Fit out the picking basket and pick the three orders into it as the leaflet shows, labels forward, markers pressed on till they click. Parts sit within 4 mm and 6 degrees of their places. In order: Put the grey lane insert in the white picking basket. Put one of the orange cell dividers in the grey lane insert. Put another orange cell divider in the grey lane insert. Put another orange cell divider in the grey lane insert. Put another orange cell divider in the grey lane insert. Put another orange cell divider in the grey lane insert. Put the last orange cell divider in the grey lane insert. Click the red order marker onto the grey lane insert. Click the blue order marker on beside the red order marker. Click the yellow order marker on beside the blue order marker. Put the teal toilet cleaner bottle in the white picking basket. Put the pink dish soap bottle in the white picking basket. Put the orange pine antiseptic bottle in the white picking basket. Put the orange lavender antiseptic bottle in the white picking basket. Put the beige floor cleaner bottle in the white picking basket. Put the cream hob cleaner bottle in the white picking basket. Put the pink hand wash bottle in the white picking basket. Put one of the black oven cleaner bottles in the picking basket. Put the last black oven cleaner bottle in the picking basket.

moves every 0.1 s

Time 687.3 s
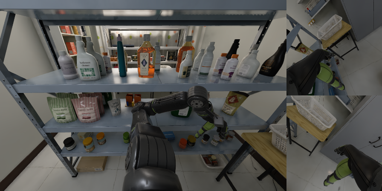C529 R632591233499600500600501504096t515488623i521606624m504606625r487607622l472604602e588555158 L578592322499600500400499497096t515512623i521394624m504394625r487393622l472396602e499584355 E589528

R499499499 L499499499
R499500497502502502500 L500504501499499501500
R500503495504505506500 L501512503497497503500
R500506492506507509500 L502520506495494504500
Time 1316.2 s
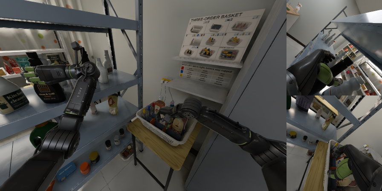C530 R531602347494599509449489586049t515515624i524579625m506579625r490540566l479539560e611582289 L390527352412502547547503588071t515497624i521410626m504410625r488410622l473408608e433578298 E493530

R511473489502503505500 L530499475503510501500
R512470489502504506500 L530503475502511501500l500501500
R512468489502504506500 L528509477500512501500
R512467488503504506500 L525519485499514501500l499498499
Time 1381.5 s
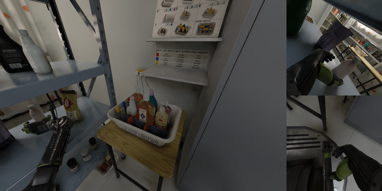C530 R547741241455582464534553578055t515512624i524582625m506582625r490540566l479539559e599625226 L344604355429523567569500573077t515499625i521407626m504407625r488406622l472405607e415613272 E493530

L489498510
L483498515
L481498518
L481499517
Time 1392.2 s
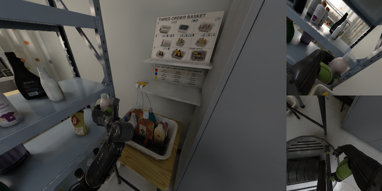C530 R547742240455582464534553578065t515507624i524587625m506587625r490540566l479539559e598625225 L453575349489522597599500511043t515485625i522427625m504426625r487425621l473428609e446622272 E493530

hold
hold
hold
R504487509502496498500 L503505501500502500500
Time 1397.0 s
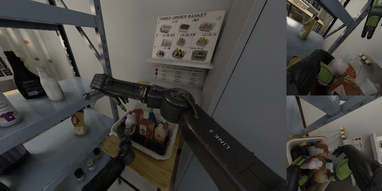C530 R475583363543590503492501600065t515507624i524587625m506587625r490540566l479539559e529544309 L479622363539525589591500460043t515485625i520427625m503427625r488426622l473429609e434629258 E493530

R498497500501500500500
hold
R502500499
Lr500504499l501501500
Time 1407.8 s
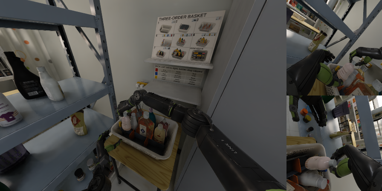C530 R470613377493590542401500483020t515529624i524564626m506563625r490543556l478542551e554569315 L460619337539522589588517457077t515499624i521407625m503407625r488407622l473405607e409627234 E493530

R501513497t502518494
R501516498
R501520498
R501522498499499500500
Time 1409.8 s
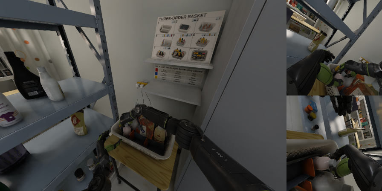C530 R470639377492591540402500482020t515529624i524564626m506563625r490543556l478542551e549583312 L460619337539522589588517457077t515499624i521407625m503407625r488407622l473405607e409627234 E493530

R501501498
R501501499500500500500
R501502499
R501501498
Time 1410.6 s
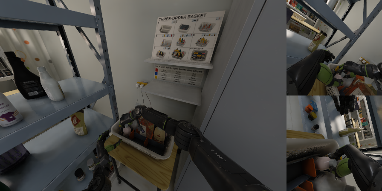C530 R470640378492591540402500482019t515529624i524564626m506563625r490543556l478542551e548584311 L460619337539522589588517457077t515499624i521407625m503407625r488407622l473405607e409627234 E493530

R501498499
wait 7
Rt502516495
Rt501508498i499495498m500496498
Rt500499500i500501500m500501500
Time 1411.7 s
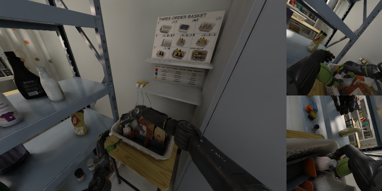C530 R470640378492591540402500482020t515529624i524564626m506563625r490543556l478542551e548584311 L460619337539522589588517457077t515499624i521407625m503407625r488407622l473405607e409627234 E493530

Rt500498500i500503500m500503500
Rt500496500i500504500m500504500
Rt500489500i500512500m500512500r500498502l500499502
Ri500510500r500499504l500499503
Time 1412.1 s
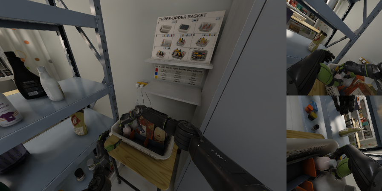C530 R470640378492591540402500482031t515524624i524570626m506569625r490543556l478542551e548584311 L460619337539522589588517457077t515499624i521407625m503407625r488407622l473405607e409627234 E493530

Rt500494500i500506500m500507500r500498507l501498505
Rl501499503
Rr500500504l501498503
Rr500500502l501499503
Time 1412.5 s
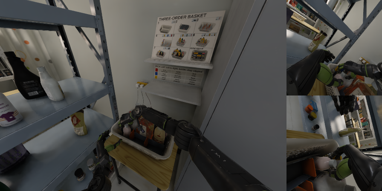C530 R470640378492591540402500482044t515517624i524576626m506576625r490541563l479540556e548584311 L460619337539522589588517457077t515499624i521407625m503407625r488407622l473405607e409627234 E493530

R501493498r500500502
R502484496r500500502l500500502
R502478496r500500502
R502478496r500499501l500500501
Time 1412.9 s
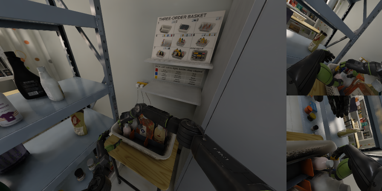C530 R471635377492591540402500482044t515517624i524576626m506576625r490541565l479539559e551581312 L460619337539522589588517457077t515499624i521407625m503407625r488407622l473405607e409627234 E493530

R501483496
hold
hold
hold
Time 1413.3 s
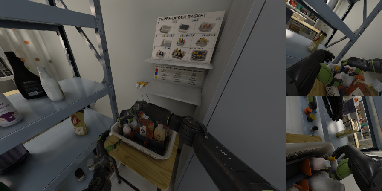C530 R471631376492591540402500482044t515517624i524576626m506576625r490540566l479539559e552579313 L460619337539522589588517457077t515499624i521407625m503407625r488407622l473405607e409627234 E493530

hold
R495491496501501504500 L498492500501498500500
R488485492502502508500 L496485502502495499500
R482487489504503511500 L495480504502493498500
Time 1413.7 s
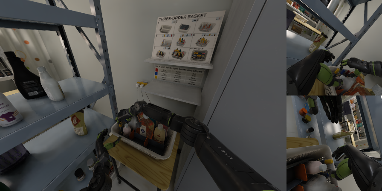C530 R467627374486590542402492484044t515517624i524576626m506576625r490540566l479539559e554580313 L459615338535520591591517461077t515499624i521407625m503407625r488407622l473405607e410628235 E493530

R477492487505505515500 L494477505502492498500
R475494486505506517500e508512496 L493474505503491498500e511503515
R478493485505507516500e507511497 L492472506503490497500
R488491484503509515500e513512496 L492472506503490497500
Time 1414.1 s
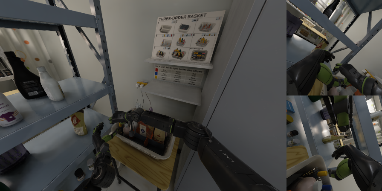C530 R456624369471581551405470493044t515517624i524576626m506576625r490540566l479539559e558584312 L454604341523516596596514475077t515499624i521407625m503407625r488407622l473405607e416629241 E493530

R500490482500511513500 L492472506503490497500
R517488483495513509500 L492471506503490498500
R530487486492515506500 L492471506503490498500
R540487490491515503500 L492472506503490497500e515496522
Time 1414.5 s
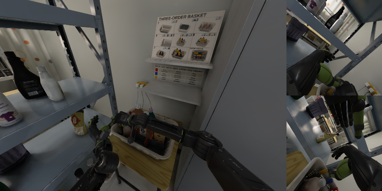C530 R465619362471582550410459515044t515518624i524576626m506576625r490540566l479539559e568594307 L450592344508511599599511490077t515499624i521407625m503407625r488407622l473405607e423630249 E493530

R544488491489515500500 L492472506503490497500e514494524
R544488491489515499500 L492472506503490498500
R544489490488515499500 L492473506503491498500
R545488490488514499500 L492475505503492498500
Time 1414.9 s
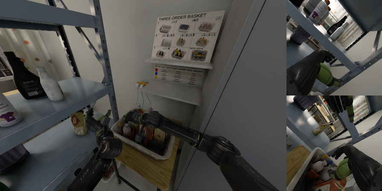C530 R485615358482589541416464542044t515517624i524576626m506576625r490540566l479539559e581596302 L445580347494506600600508505077t515499624i521407625m503407625r488407622l473405607e430627259 E493530

R545488490488514499500 L493477504503492498500
R545488491488514499500 L495482503502494498500
R545488491488514499500 L496487502502496498500
R545488491488515499500e527485492 L497492500501497499500
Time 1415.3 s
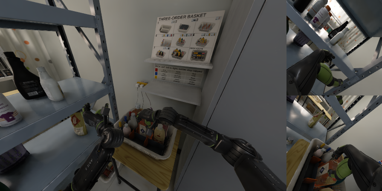C530 R505610354490596528428474564044t515517624i524576626m506576625r490540566l479539559e593593298 L443573349486504599599504513077t515499624i521407625m503407625r488407622l473405607e434624266 E493530

R545489490488514499500 L499497499500499500500
R544489491488514499500
R542489491488514499500
R535491492490511499500
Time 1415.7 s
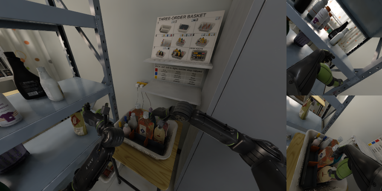C530 R524606350495599513443486581044t515517624i524576626m506576625r490540566l479539559e605587293 L443573349486504599599505514077t515499624i521407625m503407625r488407622l473405607e435624267 E493530

R526493494492508499500
R513495497
R503498498498501499500
R499499499
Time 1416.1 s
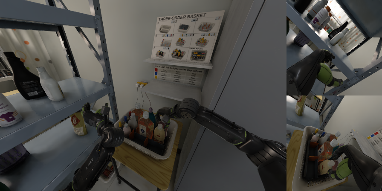C530 R529605348496600508448492585044t515517624i524576626m506576625r490540566l479539559e608584291 L443573349486504599599505514077t515499624i521407625m503407625r488407622l473405607e434624267 E493530

hold
hold
hold
R499499499 L498499499e496498501
R498499499
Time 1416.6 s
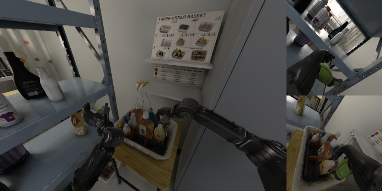C530 R529605349496600507447492585044t515517624i524576626m506576625r490540566l479539559e608584292 L442573349486504599599505514077t515499624i521407625m503407625r488407622l473405607e434624267 E493530

hold
hold
L499499498
hold
B496500504
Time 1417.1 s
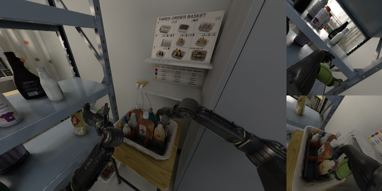C530 R529605349496600507447492585044t515517624i524576626m506576625r490540566l479539559e608584292 L442573349486504599599505514077t515499624i521407625m503407625r488407622l473405607e433624267 E493530

B485499516
B470498532
B457497546
B448496555
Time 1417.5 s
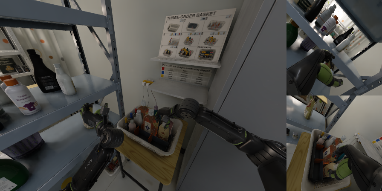C531 R529605347496600507447492585044t515517624i524576626m506576625r490540566l479539559e608584289 L442573347486504599599505514077t515499624i521407625m503407625r488407622l473405607e434624264 E493530

B445495557
B447496555
B456497547
B469497534
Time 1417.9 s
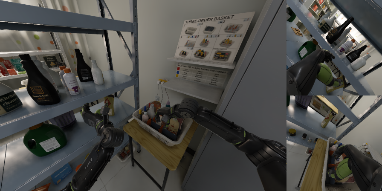C530 R529604349497600508447491585044t515517624i524576626m506576625r490540566l479539559e608584294 L442573350486503599599505514077t515499624i521407625m503407625r488407622l473405607e434624269 E493530

B484498518
hold
hold
hold
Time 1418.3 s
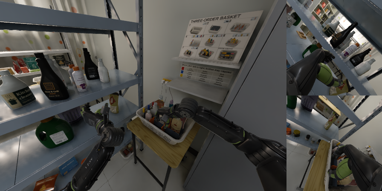C530 R529605349496600507447492585044t515517624i524576626m506576625r490540566l479539559e607584292 L442573350486504599599505514077t515499624i521407625m503407625r488407622l473405607e433624267 E493530

hold
hold
hold
hold
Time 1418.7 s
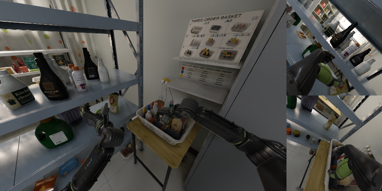C530 R529605348496600508447492585044t515517624i524576626m506576625r490540566l479539559e608584292 L442573349486504599599505514077t515499624i521407625m503407625r488407622l473405607e433624267 E493530

R499500501
hold
hold
hold
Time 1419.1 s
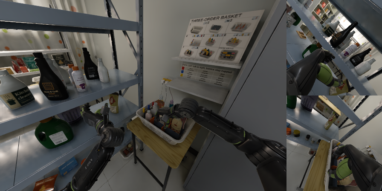C530 R529605349496600507447492585044t515517624i524576626m506576625r490540566l479539559e608584292 L442573349486504599599505514077t515499624i521407625m503407625r488407622l473405607e433624267 E493530

Lt500504501i501496501m501498500r500508499l500502501
Lt500508500i502495501m502493500r500529491l502523503
Lt500511499i502490499m502489500r501548468l506549490
Lt500509498i502493499m502489500r502541452l507552463
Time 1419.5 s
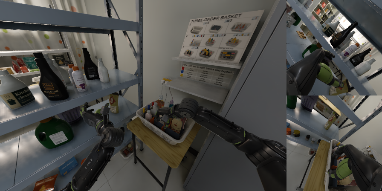C530 R529605349496600507447492585044t515517624i524576626m506576625r490540566l479539559e608584292 L442573349486504599599505514091t515507624i523400626m505400626r488439610l475432610e433624267 E493530

Li501494499r502522460l503529452
Lr501505480l500507465
Ll500499487
Lr500500495l501499496
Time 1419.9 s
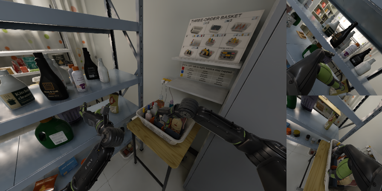C530 R529605349496600507447492585044t515517624i524576626m506576625r490540566l479539559e608584292 L442573349486504599599505514096t515512623i524394624m506394626r490460571l478462562e433624267 E493530

Lr500500498l501500498
Lr500500498
L496496498t500485502i500509501m500510500r500500498l500500499
L487487496t500482502i500512501m500512500
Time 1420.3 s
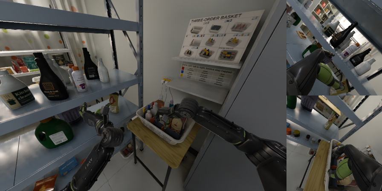C530 R529605349496600507447492585044t515517624i524576626m506576625r490540566l479539559e608584292 L442573349486504599599505514096t515509623i524397625m506396626r490460568l479461560e433624267 E493530

L478477495t500484501i500513500m500511500
L471469494501501499500t500489500i500511500m500511500
L468466493t500495500i500511500m500512500e482486511
L467464492501501499500t500494500i500505500m500512500e480484512
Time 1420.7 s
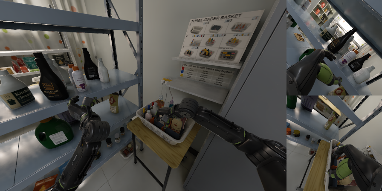C530 R529605349496600507447492585044t515517624i524576626m506576625r490540566l479539559e608584292 L431561347487504599599504513063t515491625i524414626m506412626r490460566l479461559e427619270 E493530

L466464492i500504500m500505500e482483512
L466464492501500499500t500499500i500501500e483481512
L467463492501500499500t501491499i500506500m500504499r500499498l500500499e482480512
L467463492501500499500t500498500i500501500m500502500r500499500l500499500e482478512
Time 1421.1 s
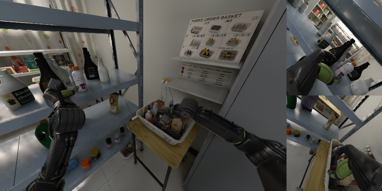C530 R529605349496600507447492585044t515517624i524576626m506576625r490540566l479539559e608584292 L416545344488502599599502512054t515487624i524418626m506418625r490460566l479461559e419611275 E493530

L467464492501501499500t501488499i500506500m500508499r500500498l500499499e483478510
L467464492t500503500i500499500m500499500r500500501l500500501e483477510
L467464492501500500500e483476509
L466464492501500499500i500498500e483475508
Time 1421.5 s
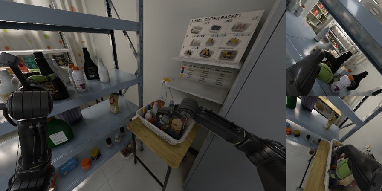C530 R529605349497600507447492585044t515517624i524576626m506576625r490540566l479539559e608584292 L402529341489502599599502511048t515484624i524420626m506420625r490460566l478461560e412601280 E493530

L467465494e485474507
L469466499501501499500e487474507
L475472505e491478506
L484484514501500500500e497487505
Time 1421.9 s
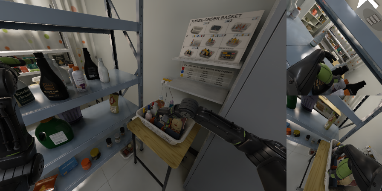C530 R529605349497600507447492585044t515517624i524576626m506576625r490540566l479539559e608584292 L389516342491501600600500509052t515487624i524419626m506419625r490460566l478461560e406589283 E493530

L493493516
L499498509
hold
hold
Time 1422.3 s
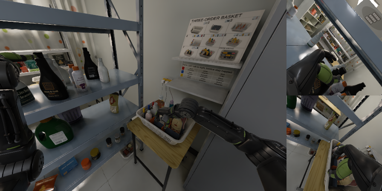C530 R529605349497600507447492585044t515517624i524576626m506576625r490540566l479539559e608584291 L387514346491500600600500509052t515487624i524419626m506419625r490460566l478461560e406588284 E493530

L500499498
L500499503
L499499513
L498499522501499500500
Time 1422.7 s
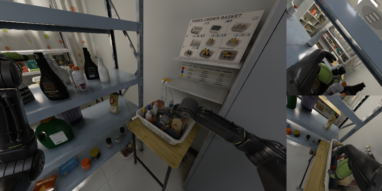C530 R529605349497600507447492585044t515517624i524576626m506576625r490540566l479539559e608584292 L386514349490500600600500510052t515487624i524419626m506419625r490460566l478461560e407587285 E493530

L497499526
L498499525
L498499521e503493505
L498498515e501494503
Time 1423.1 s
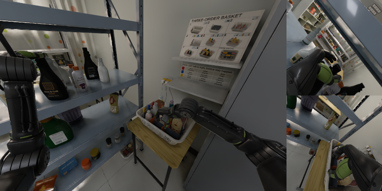C530 R529605348497600507447492585044t515517624i524576626m506576625r490540566l479539559e608584291 L385514361490500599599500510052t515487624i524419626m506419625r490460566l478461560e410585287 E493530

L499499507
hold
hold
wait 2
Lt500496500i500504500m500503500
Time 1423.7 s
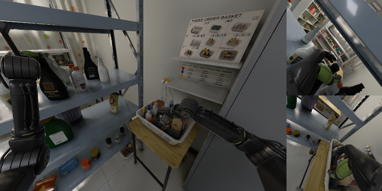C530 R529605348497600507447492585044t515517624i524576626m506576625r490540566l479539559e608584292 L385514363490499599599500510052t515487624i524419626m506419625r490460566l478461560e410584288 E493530

Lt500487500i500512500m500512500
Li500512500
Lt500489500i500513500m500512500
Lt500491500i500506500m500511500
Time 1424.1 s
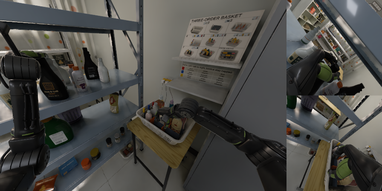C530 R529605349497600507447492585044t515517624i524576626m506576625r490540566l479539559e608584292 L385514363490500599599500510028t515475624i524431626m506431625r490460566l478461560e410584288 E493530

Lt500501500i500502499m500501500
Lt500495498i499504498m500501498r500500499l501500499
Lt501486496i499507498m500504497r500500497l501500497
Lt502480494i499510497m500508496
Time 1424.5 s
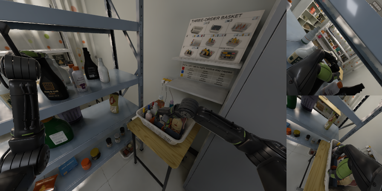C530 R529605349497600507447492585044t515517624i524576626m506576625r490540566l479539559e608584291 L385514363490500599599500510026t515474624i524433625m506432625r490460565l479461559e410584288 E493530

Lt502482495r500500497l501500497
L500498498t501482495i498512497m499509497r500500497l501500497
L500492498
L500486498500501500500r500500497l500500498
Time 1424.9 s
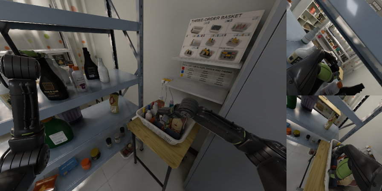C530 R529605348497600507447492585044t515517624i524576626m506576625r490540566l479539559e608584291 L385513363490500599599500510024t514473624i523434625m506433624r490460561l479461555e410584288 E493530

L501486497500501500500t503482495r500500497l500500498
L501491497
Lt504481495r500499497l500499498
L501497498
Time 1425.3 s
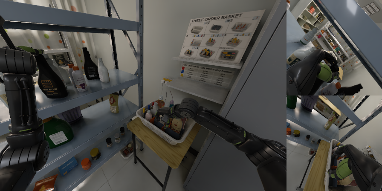C530 R529605348497600507447492585044t515517624i524576626m506576625r490540566l479539559e608584291 L385510363490500600600500510024t513473624i523434625m506433624r490460558l479460553e410581289 E493530

hold
hold
Lt505481494r499499499l500499499
L502497498
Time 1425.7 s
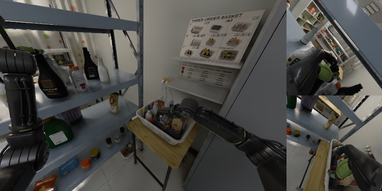C530 R529605348497600507447492585044t515517624i524576626m506576625r490540566l479539559e608584291 L385510363490500600600500510024t514473624i523434625m506433624r490459557l479459552e410581289 E493530

hold
Lm500508498r500498499l500499500
hold
L501498498
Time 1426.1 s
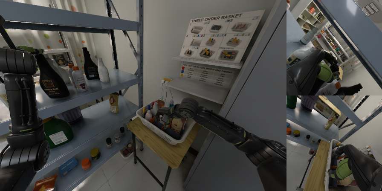C530 R529605348497600507447492585044t515517624i524576626m506576625r490540566l479539559e608584291 L385510363490500600600500510024t515473624i523434625m506434625r490457556l478458551e410581289 E493530

hold
hold
hold
hold
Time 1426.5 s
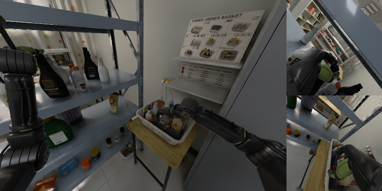C530 R529605348497600507447492585044t515517624i524576626m506576625r490540566l479539559e608584291 L385510363490500600600500510024t515473624i523434625m506433625r490457556l478458551e411581289 E493530

hold
hold
hold
hold
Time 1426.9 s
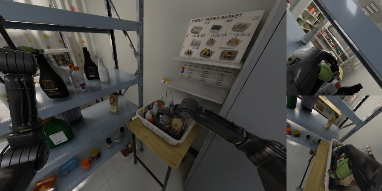C530 R529605348497600507447492585044t515517624i524576626m506576625r490540566l479539559e608584291 L385510363490500600600500510024t515473624i523434625m506433625r490457556l478458551e410581289 E493530

hold
hold
hold
hold
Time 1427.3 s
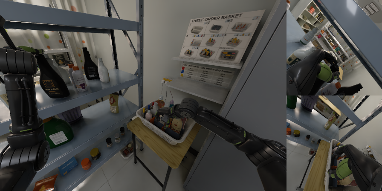C530 R529605348497600507447492585044t515517624i524576626m506576625r490540566l479539559e608584291 L385510363490500600600500510024t515473624i523434625m506433625r490457556l478458551e410581289 E493530

L501497494
L502497490
L503497484
L504497479
